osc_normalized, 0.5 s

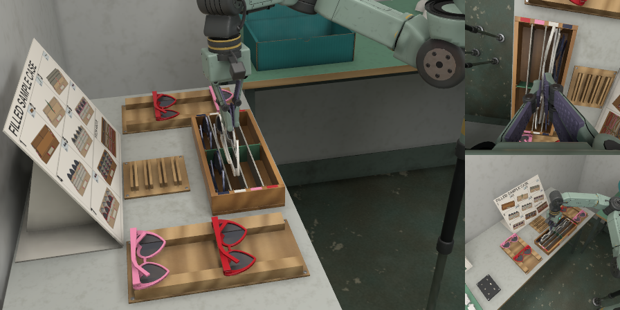R 679 142 142, -4 5 -100, 93 37 -2, 4. Base. Camera 583 1171 693, 8 -85 -52, -100 -7 -3

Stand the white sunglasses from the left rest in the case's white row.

[-0.006, 0.001, -0.248, 0.012, -0.008, 0.001, 1.00, 0.000, 0.000, 0.000]
